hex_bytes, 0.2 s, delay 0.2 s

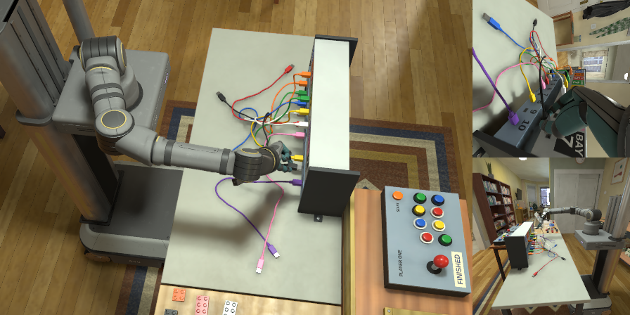R 144 1083 632, 60 80 -7, 12 0 99, 3, tips 13 28 104, 13 51 106, 5 38 53. Base. Camera 1262, 0 86 52, 100 0 0

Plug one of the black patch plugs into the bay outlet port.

7C280282A800800800FFF800800800800800800800800800800800800
